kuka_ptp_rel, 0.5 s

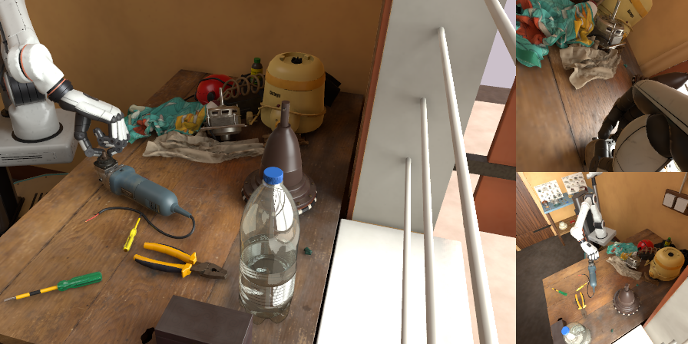R joints 69 8 100 23 66 -122, 376 -485 823, 4 -28 -96, 98 18 -1, 0, tips 25 55 155, 26 78 157, 8 62 105, -14 57 94, -30 56 84. Torso joints 239. Base. Camera 589 -1586 1511, 14 81 -56, 99 -15 3

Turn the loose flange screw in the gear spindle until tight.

PTP_REL {A1 -4.58, A2 -5.71, A3 6.72, A4 -4.06, A5 -18.92, A6 31.95}
SET_thumb({thumb_x 0.8, thumb_y 2.5, thumb_z -3.2})
SET_index({index_x 1.0, index_y -3.3, index_z -2.8})
SET_middle({middle_x 0.4, middle_y -0.7, middle_z -5.3})
SET_ring({ring_x 0.1, ring_y 0.0, ring_z -4.0})
SET_little({little_x 0.8, little_y 0.9, little_z -4.7})
